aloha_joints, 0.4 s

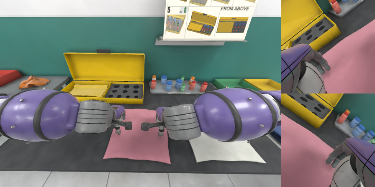R joints 119 42 -100 138 -138 91 -78, 438 -85 39, 2 0 -100, 100 -7 2, 60, tips 15 9 124, 21 84 125, 4 84 125, -12 85 122. L joints 116 47 -96 136 -139 85 -90, 449 90 38, 2 0 -100, -100 6 -2, 60, tips 15 -9 125, 21 -84 126, 4 -84 125, -13 -84 122. Torso joints 341. Base. Head 0 38. Camera 197 0 413, 79 0 -62, 0 -100 0
[2.025, 0.812, -1.669, 2.381, -2.421, 1.483, -1.571, 0.62, 0.015, -0.009, 0.125, 0.021, -0.084, 0.126, 0.004, -0.084, 0.125, -0.013, -0.084, 0.122, 2.084, 0.734, -1.737, 2.404, -2.404, 1.594, -1.364, 0.63, 0.015, 0.009, 0.124, 0.021, 0.084, 0.125, 0.004, 0.084, 0.125, -0.012, 0.085, 0.122, 0.341, 0.000, 0.000, 0.000, -0.002, 0.663]

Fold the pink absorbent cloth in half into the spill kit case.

[1.977, 0.810, -1.701, 2.378, -2.493, 1.470, -1.552, 0.63, 0.015, -0.009, 0.125, 0.021, -0.084, 0.126, 0.004, -0.084, 0.125, -0.013, -0.084, 0.122, 2.036, 0.727, -1.776, 2.397, -2.478, 1.585, -1.343, 0.63, 0.015, 0.009, 0.124, 0.021, 0.084, 0.125, 0.004, 0.084, 0.125, -0.012, 0.085, 0.122, 0.341, 0.000, 0.000, 0.000, -0.002, 0.663]
